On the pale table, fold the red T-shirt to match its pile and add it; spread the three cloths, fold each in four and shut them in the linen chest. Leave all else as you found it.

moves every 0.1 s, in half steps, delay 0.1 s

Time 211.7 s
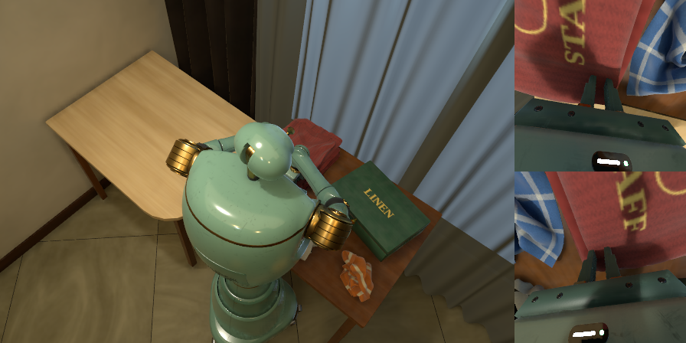C558 R549889488506600507565491576016e574824418 L516889516506600507435509424016e449826479

R500476500 L500478500
R500462500 L498462500
R500454498500502500503 L500452500
R502454498502506500500 L500452500
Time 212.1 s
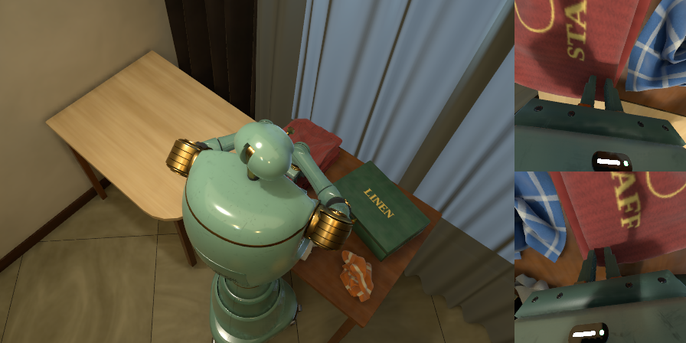C558 R549883488506600507565491576016e575824418 L516883516506600507435509424016e448826480

R504458498502510500504 L500460498498500502505
R506464490504520500500 L496466496496498502500
R507466480506530498506 L492468494496498502503
R511466469506534498500 L489468488
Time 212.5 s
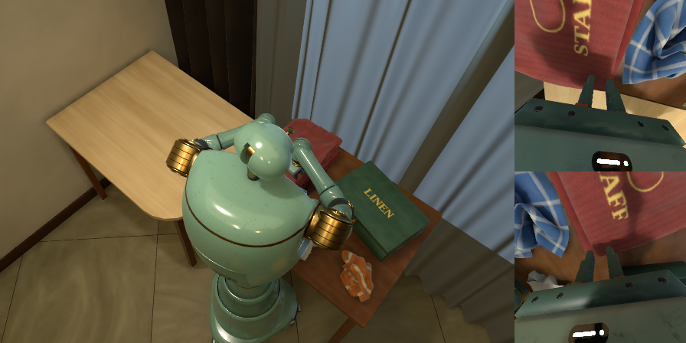C558 R550874486507599509573489567029e577824417 L515874516505600505436507424024e447824482

R516466461506534498505 L487470487498498502504
R520470451506534498500 L483472485496498504500
R521472445506534498505 L479474483496498504504
R523474443506532498500 L479478481496500502500
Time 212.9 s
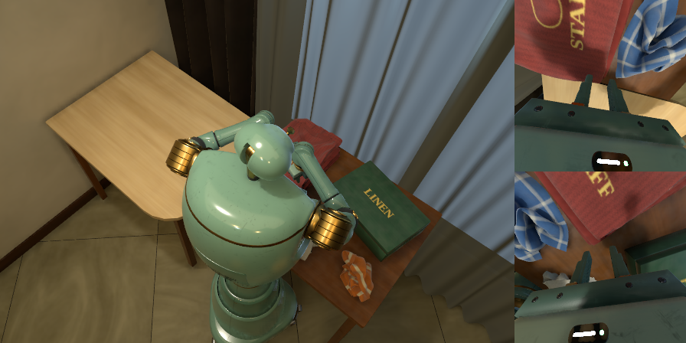C558 R554867477511599512587484546039e581827409 L512868513503600504437505423032e444822484

R527476441506532496505 L479480479496500502503
R529480441506534496500 L479480479496498504500
R529484443506534498505 L479484479496498504504
R532488446506534498500 L481486481
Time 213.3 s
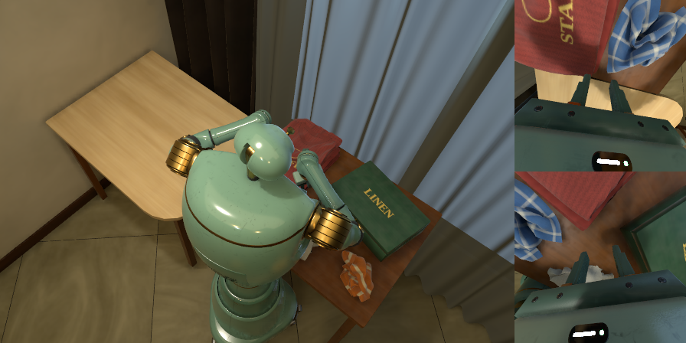C558 R560861463517597515596480519049e586831396 L507863508501600501437502422039e438821485

R532492450506534498500e524500457 L481490481496498502500
R532496458508532498500e526498459 L483494481
R532500464512532497504e520500453 L485496483
R532500466514530499500 L487496483
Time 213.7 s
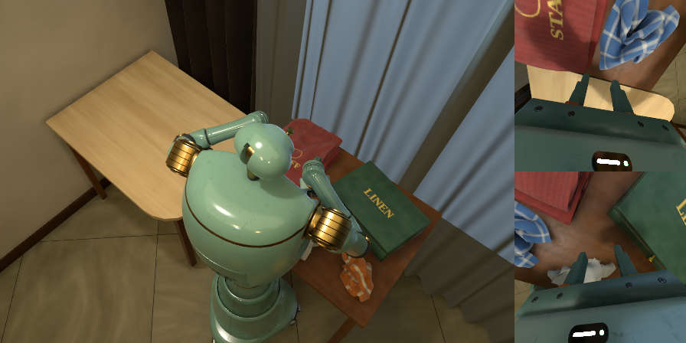C558 R567860454522596517597478494053e590831386 L503862504500600500438500422039e434820485

R530500467516530499500 L487498483e490504492
R533500468516530499500 L487498483
R535500468516530499500 L489498484
R535500468516530497500 L487498487
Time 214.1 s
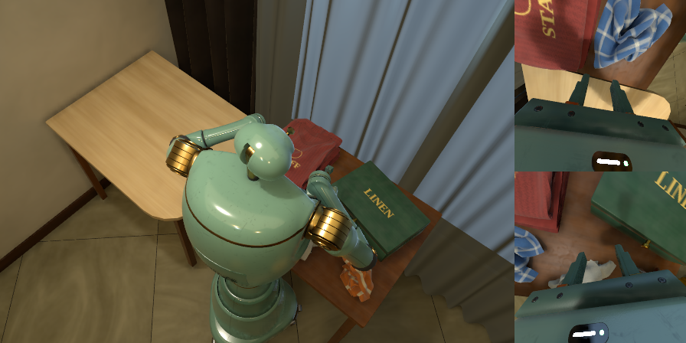C558 R574860447527593523593481470053e594830374 L501861501500600500438500422039e431820484

R533500468518530497503 L487498485
R533502470518528499500 L487498483
R535502470516528499500 L487498483
R537502470516530499500 L489498484
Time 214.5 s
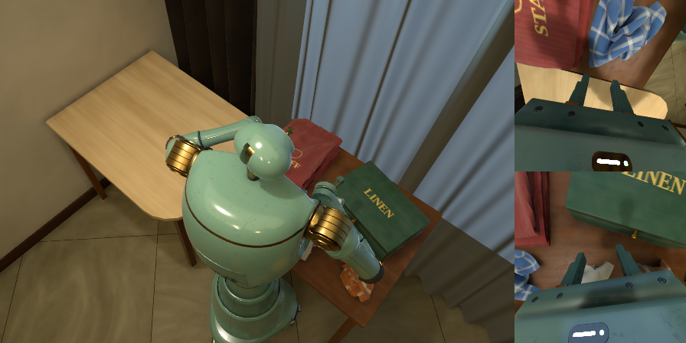C558 R580860441533590528585485450056e597828366 L498861497500600500438500422039e429820484

R537502468516530499503 L487498487
R537502468516528497500e518476455 L487498485
R535504470516528497500 L487498485
R537506470518530499500 L489498484
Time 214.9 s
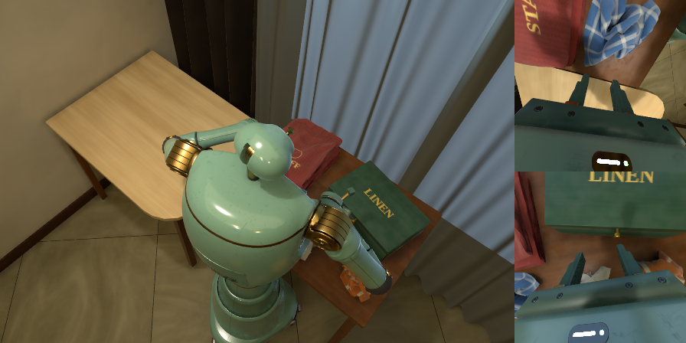C558 R589861434541586531570492429059e600823353 L495861494500600500438500422039e425819483

R537506470516528499500 L489500486
R529504477512522499500 L491500488
R519502485510516500500 L494500492
R510502494 L496500496
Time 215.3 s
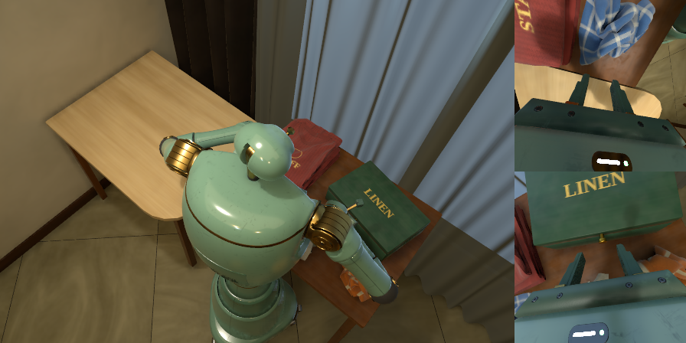C558 R596862429546582532557500418059e602819346 L494861491500600500438500422039e423819482

hold
R500500498
hold
R500500500500500500497
R504512504500502500500
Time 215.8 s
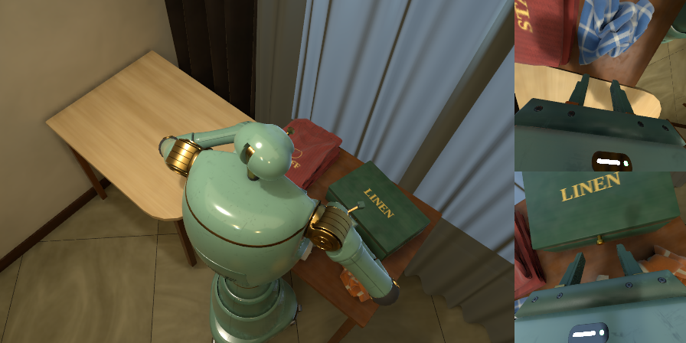C558 R596862428547582533556501417057e602818345 L493861491500600500438500422039e423819482

R508528508500502498491
R515542513e503504514
R517550515500502500496e503504516
R519548513e501504514
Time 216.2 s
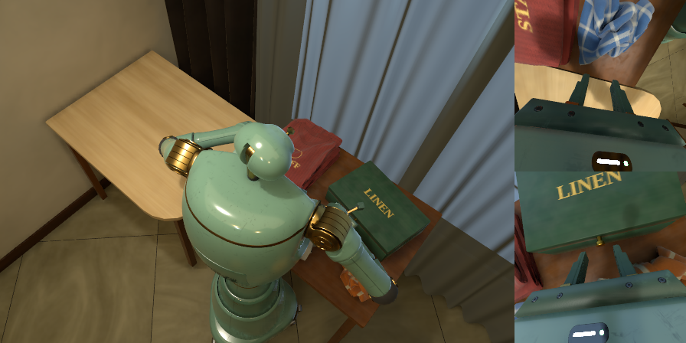C558 R598870431548582532555500417042e602820348 L493861491500600500438500422039e423819482

R517540511500500500500e501504512
R515532511e503502512
R514524509500500500500
R512516505
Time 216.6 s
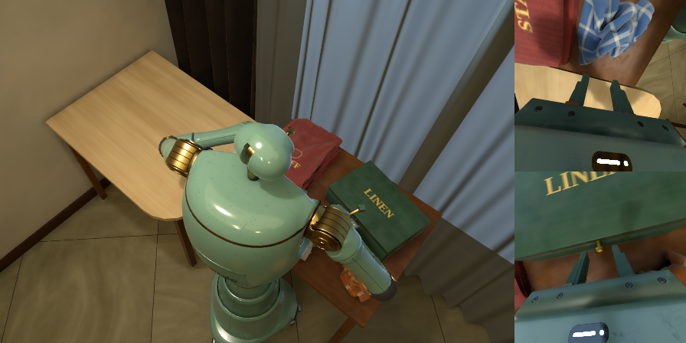C558 R602877433548582531555500416043e602820350 L493861491500600500438500422039e423819482

R506510504500500500497
R502502502
hold
hold
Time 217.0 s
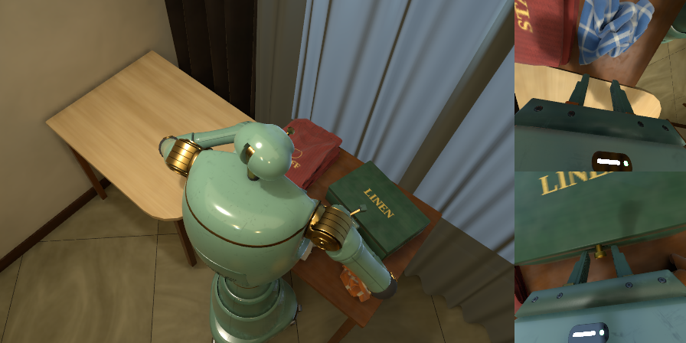C558 R603880434548582531554500416040e602821351 L493861491500600500438500422039e423819482

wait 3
R500500500500500500497
hold
hold
R500500500500500500497
hold
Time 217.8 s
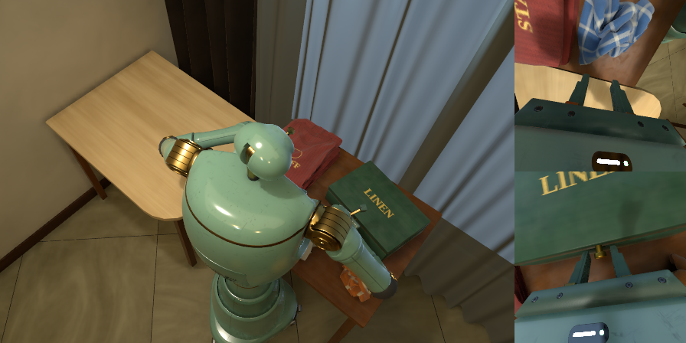C558 R604880434548582531554500416034e602821351 L493861491500600500438500422039e423819482

R500498498500500500497
hold
R500500500500500500497
hold
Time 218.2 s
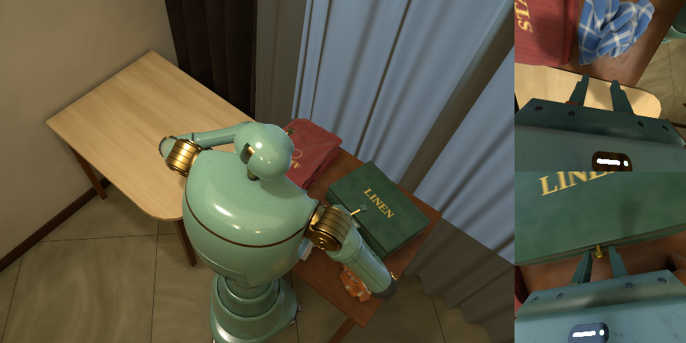C558 R604880434548582531554499416028e602820351 L493861491500600500438500422039e423819482

R500500500500500500497
hold
R500498500500500500497
hold
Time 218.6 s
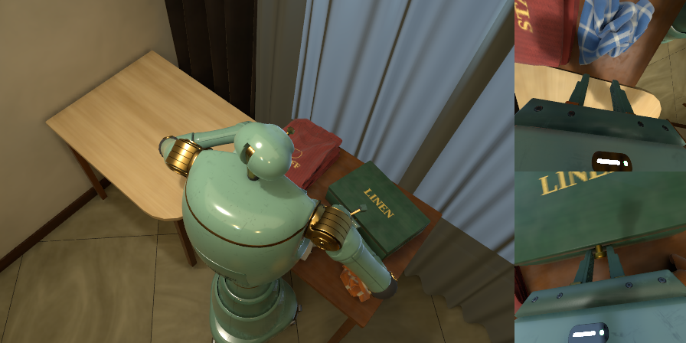C558 R604880434548582531554499416022e602820351 L493861491500600500438500422039e423819482

R500500500500500500497
hold
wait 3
R498494500
R498486502502500500500
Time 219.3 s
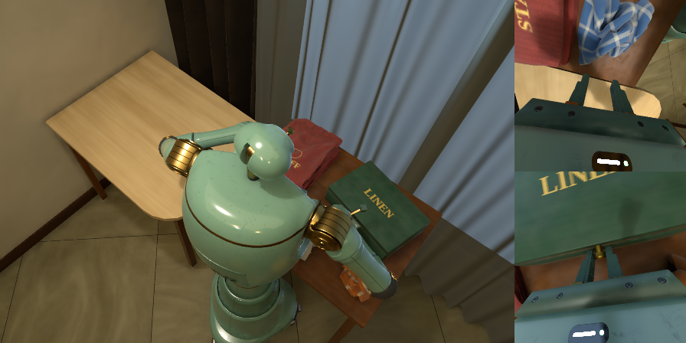C558 R604880434548582531554499416021e602820351 L493861491500600500438500422039e423819482

R498478502504500498500
R500472502504498496500
R502464504504498496500
R504458506504500496500
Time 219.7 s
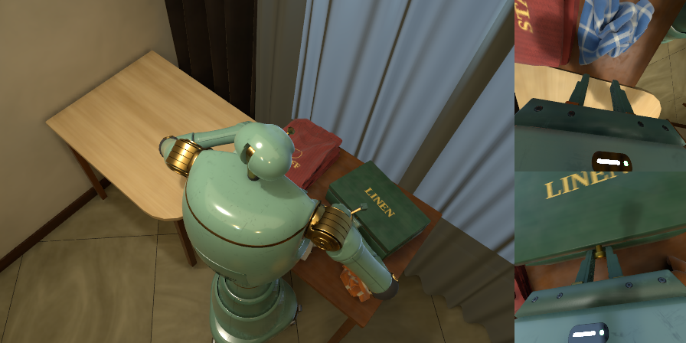C558 R604875435550580533555500416021e602820350 L493861491500600500438500422039e423819482

R506452506504500494500
R508448508504500494500e510492502
R512448509506500492500e512490503
R515448511506500492500e510492504
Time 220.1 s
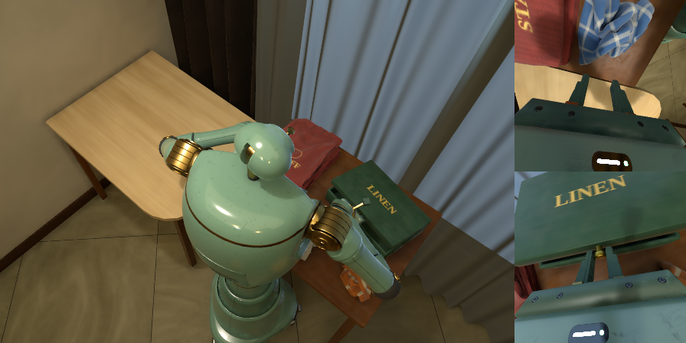C558 R606865436553578534555500416021e604819350 L493861491500600500438500422039e423819482

R517446513506500492500e510492506
R519450515506500494500
R519454515506500494500
R519458513506500494500
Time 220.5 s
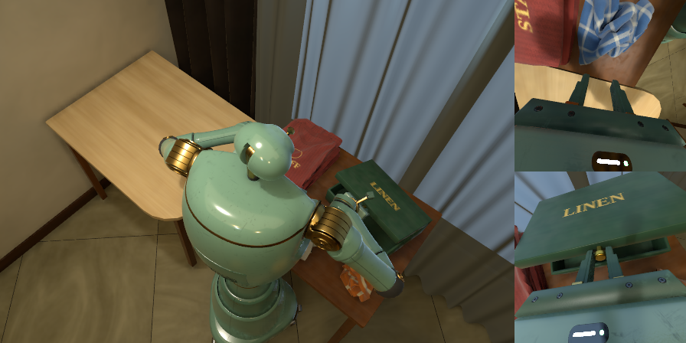C558 R609854438557574537555500416021e606817351 L493861491500600500438500422039e423819482

R519464513504500494500
R517472511504500494500
R510482508
hold
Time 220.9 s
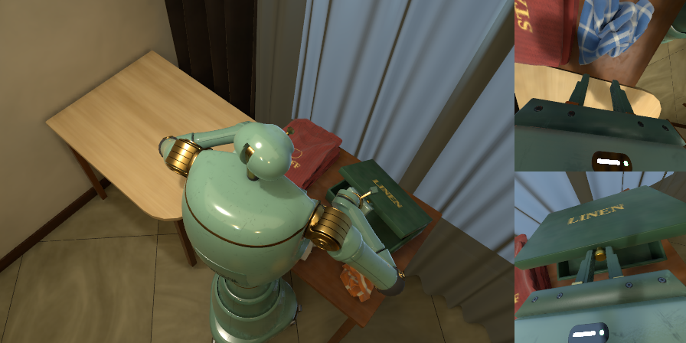C558 R612848440559571538555500416021e607816352 L493861491500600500438500422039e423819482

hold
hold
R510488510502500498500
R521474515504500496500
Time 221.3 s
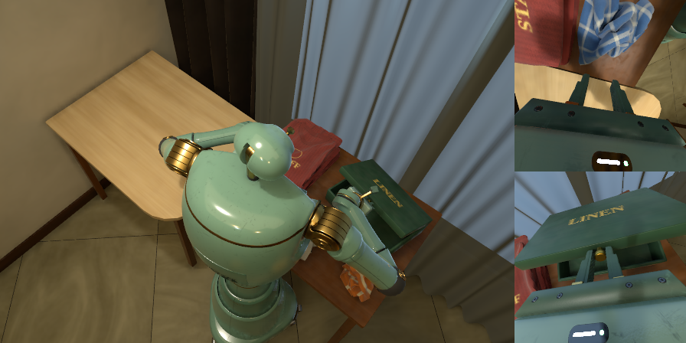C558 R612848440559571538555500416021e607816352 L493861491500600500438500422039e423819482

R529464521504500496500
R535456524504500494500e521486517
R541450528504500494500
R548448532504500492500
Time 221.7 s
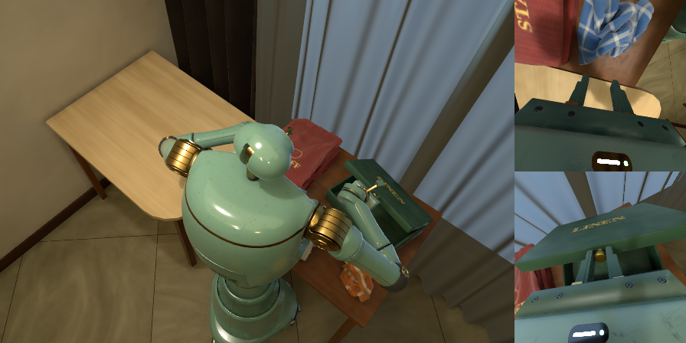C558 R619838445562567540555500416021e611814356 L493861491500600500438500422039e423819482

R550452534506500492500
R552456536506500494500
R554458536506500494500
R556462537506500494500
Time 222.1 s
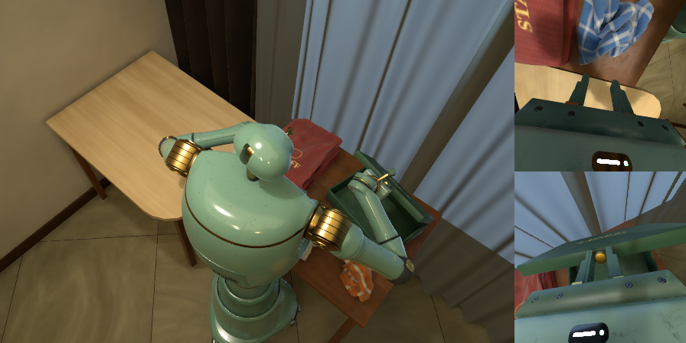C558 R628829451565563542555500416021e614811360 L493861491500600500438500422039e423819482

R554468536504500494500
R550474534504500494500e517482519
R541480528504500494500
R535486522504500496500
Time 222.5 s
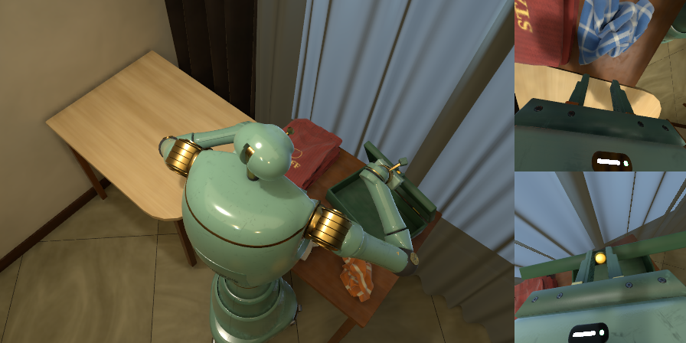C558 R640822459568559544555500416021e618807366 L493861491500600500438500422039e423819482

R521492513
R506498504500500498500
hold
R500500500
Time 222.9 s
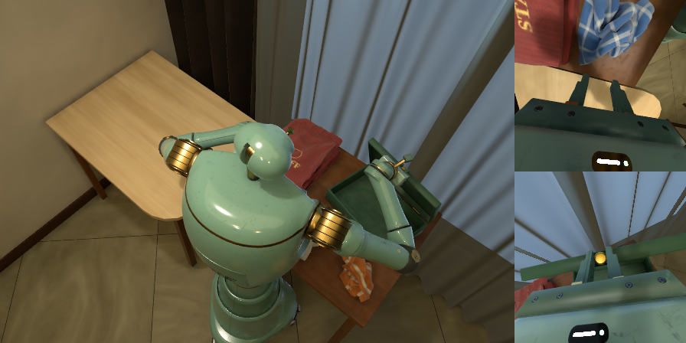C558 R643821460569557545555500416021e618807367 L493861491500600500438500422039e423819482

hold
hold
R502502500
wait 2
R510500506
R523498513502500498500
R537494522504500496500
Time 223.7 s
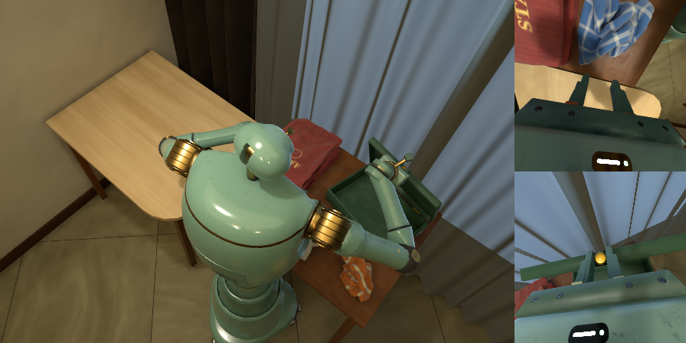C558 R645820462569557545555500416021e618806367 L493861491500600500438500422039e423819482

R547494530504500496500
R554496534502500496500
R556498533502500494500
R552500532504500494500
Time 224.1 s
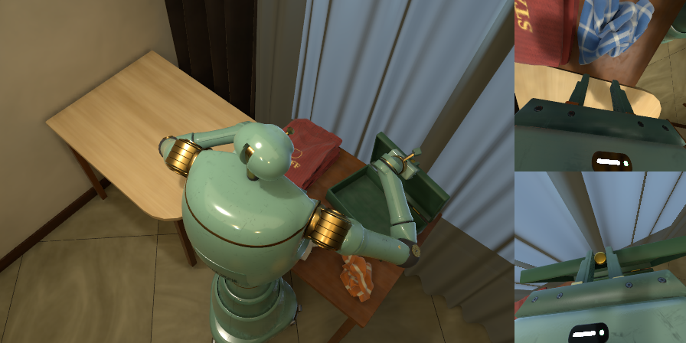C558 R655818469571553547555500417021e619805372 L493861491500600500438500422039e423819482

R545502528504500496500
R537504522502500496500
R531506517
R525506513500500498500
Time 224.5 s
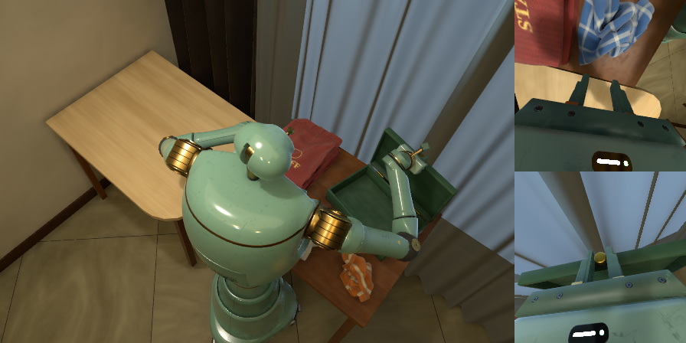C558 R663818474572550548555500417021e620805377 L493861491500600500438500422039e423819482

R518506509502500498500
R510506504
hold
R502504498
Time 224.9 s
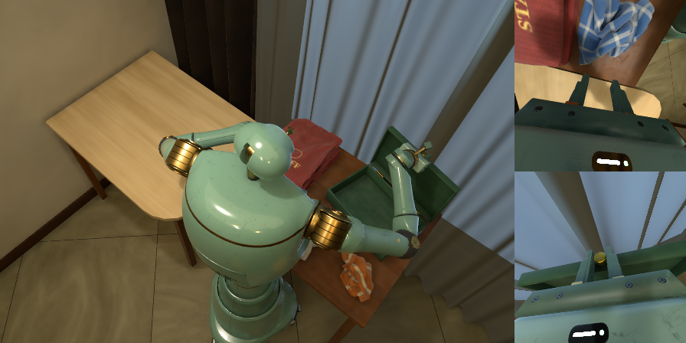C558 R666818476573548549555500417021e620805378 L493861491500600500438500422039e423819482

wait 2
R506502498498502500500
R510500500
R512498501
R500498498500500500500
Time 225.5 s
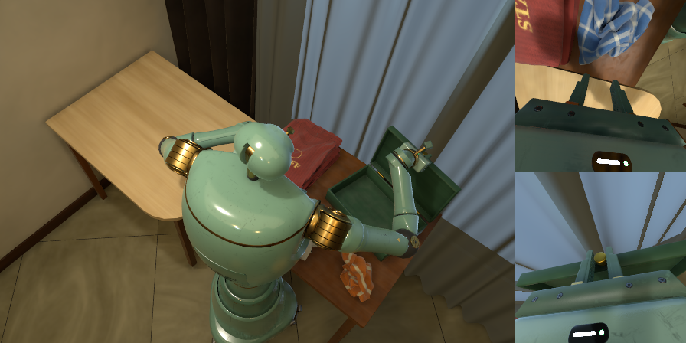C558 R667819476573549548555500417021e620805379 L493861491500600500438500422039e423819482

R498496494
hold
hold
R502498496
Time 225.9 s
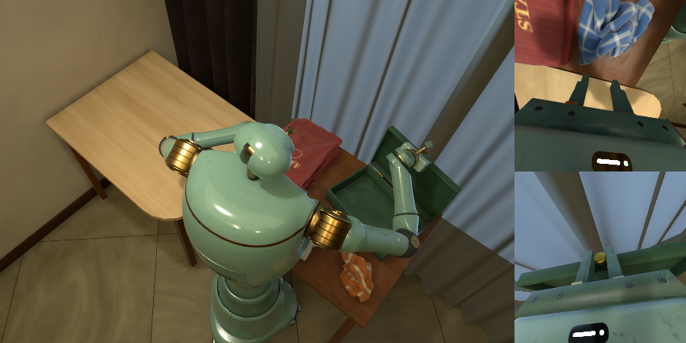C558 R666819476573549548555500417021e620805378 L493861491500600500438500422039e423819482

hold
R504496496500502500500
R510496498500502498500
R516494501500502496500
R516494503
R516496503502502498500
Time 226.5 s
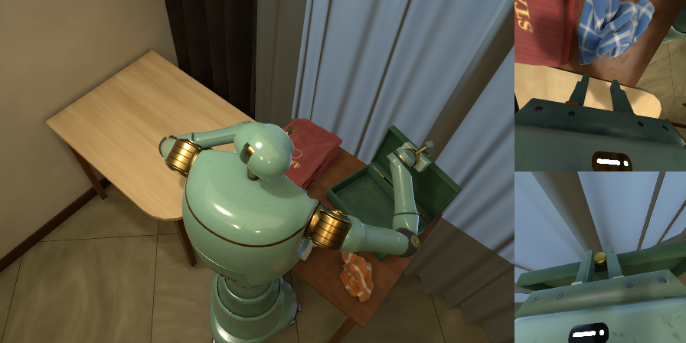C558 R668818476574548547555499416021e620804380 L493861491500600500438500422039e423819482

hold
R508498502
hold
hold
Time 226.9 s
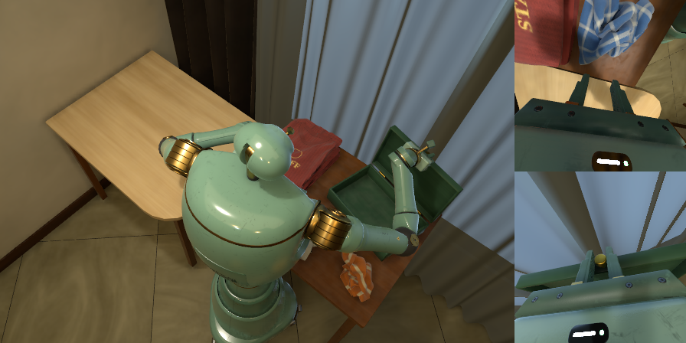C558 R669818477574548547554500416021e620804380 L493861491500600500438500422039e423819482

R500498500
R498498500500498500500
R494498500
R494498498
hold
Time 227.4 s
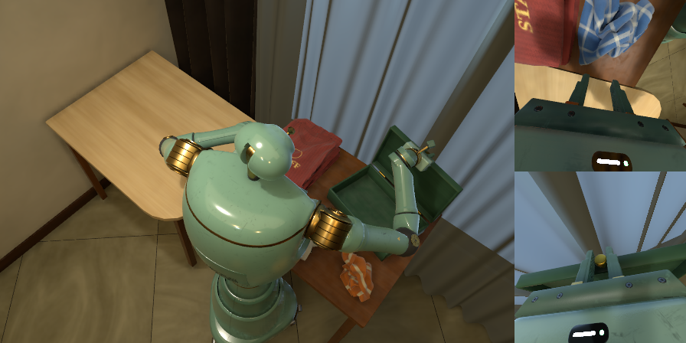C558 R669818477574548548555499416021e620804379 L494861491500600500438500422039e423819482

hold
hold
R496498500500500500523
hold
hold
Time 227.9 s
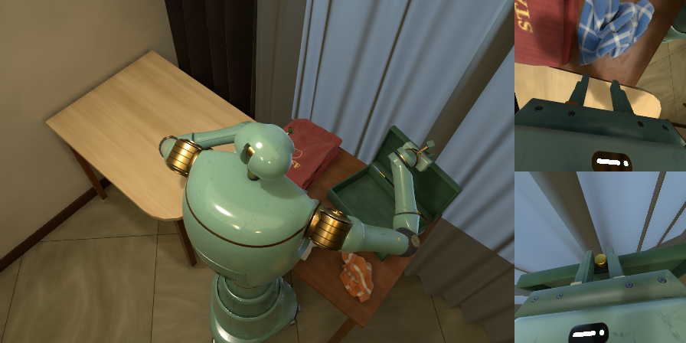C558 R668818477574548548555500416044e620805379 L493861491500600500438500422039e423819482

hold
hold
hold
R496494496
R488486491
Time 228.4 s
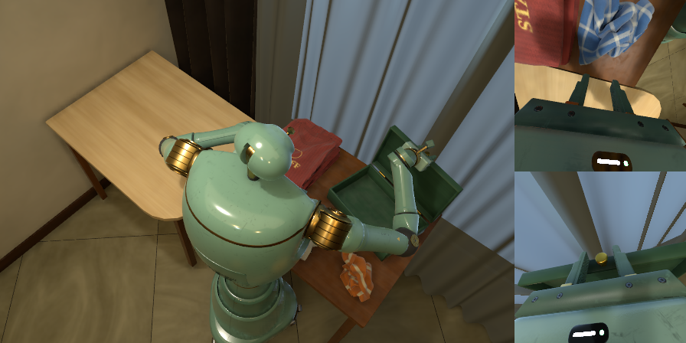C558 R668818477574548548555499416044e620805380 L493861491500600500438500422039e423819482

R479478483
R471474479502500502500
R465478476
R461486474498500502500
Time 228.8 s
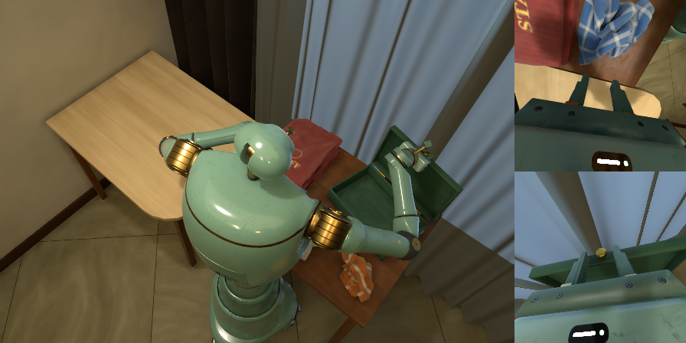C558 R663813473573548548555501416044e620804377 L493861491500600500438500422039e423819482

R455496472492498508500
R448506468487496519500e505492486
R444514465483496523500
R438520461481494525500
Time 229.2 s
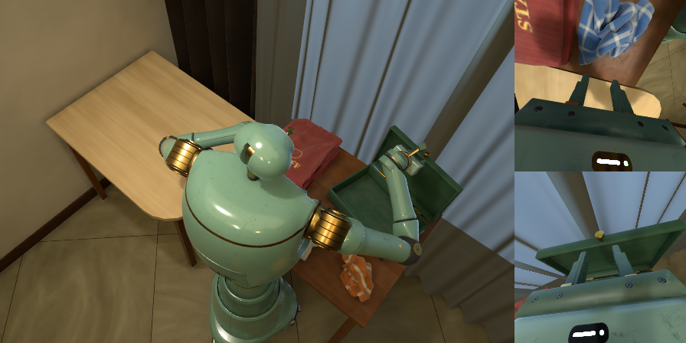C558 R651814466566559546557500418044e620804372 L493861491500600500438500422039e423819482

R434522459481494525500
R430524455479494525500
R428530453479494525500
R426532453481494525500
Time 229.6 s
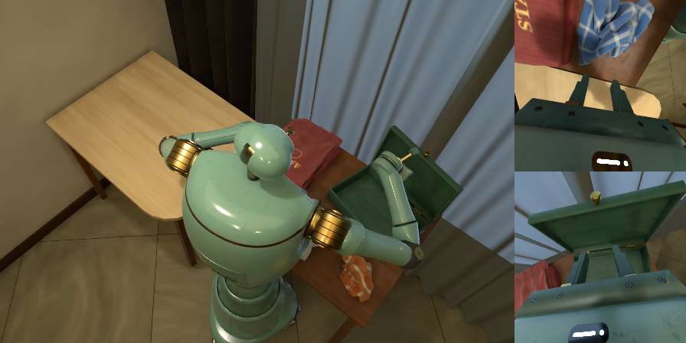C558 R636819456552576539561499421044e620804368 L493861491500600500438500422039e423819482

R426534455481496525500
R424536456479496525500
R426536455479494525500
R426538455479494525500
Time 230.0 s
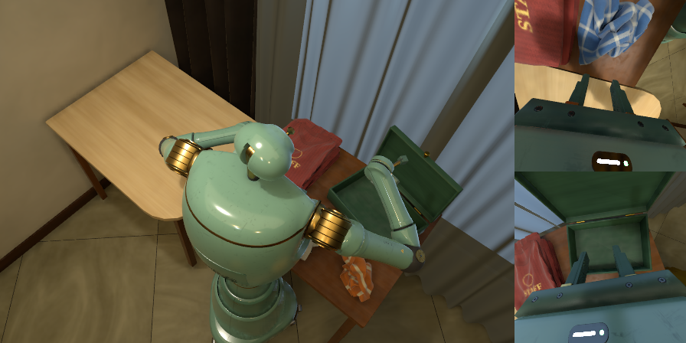C558 R620827447536588530564499423044e621802365 L493861491500600500438500422039e423819482

R430538459481492525500
R432540461481492523500
R432544465481490521500
R432550467481488519500
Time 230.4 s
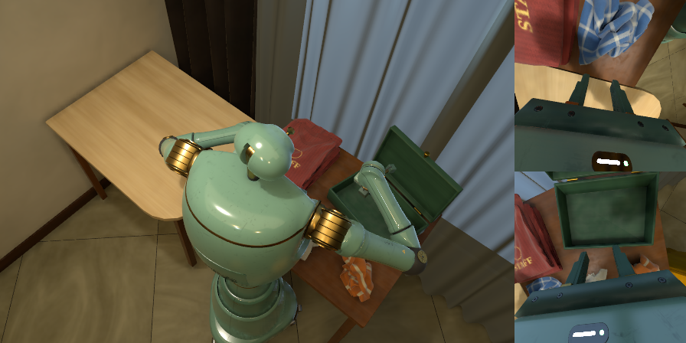C558 R607834440522595521568500427044e621801364 L493861491500600500438500422039e423819482

R434554467483490517500e484526497
R436558467483490517500
R436564469483488517500
R439564471483488517500
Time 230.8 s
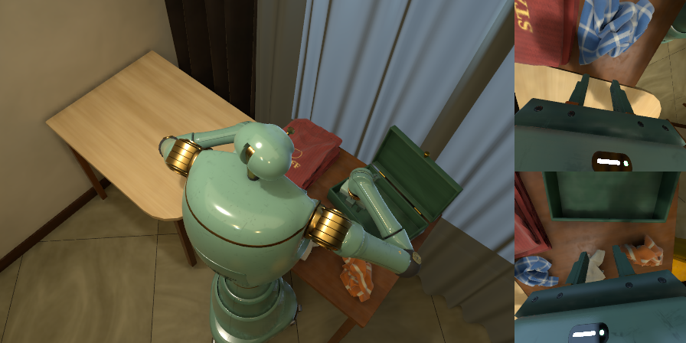C558 R592848432507599508575500434044e617808363 L493861491500600500438500422039e423819482

R451552478487490513500
R467536486492494508500
R484518491496498504500
hold
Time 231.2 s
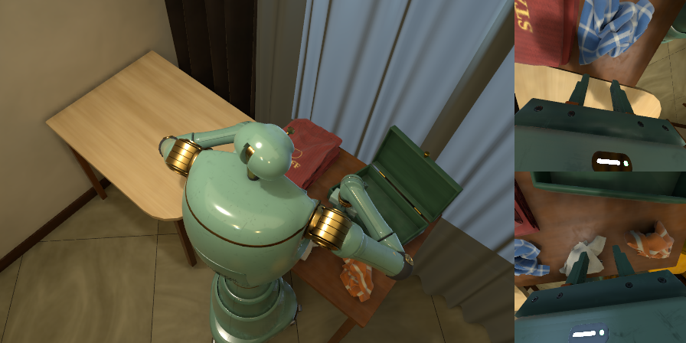C558 R584857428500600501578500438044e614812363 L493861491500600500438500422039e423819482

hold
hold
hold
R488500507502500502500e492512504 L498500506496496500500
R475500513504502506500e486520509 L499502514492490500500
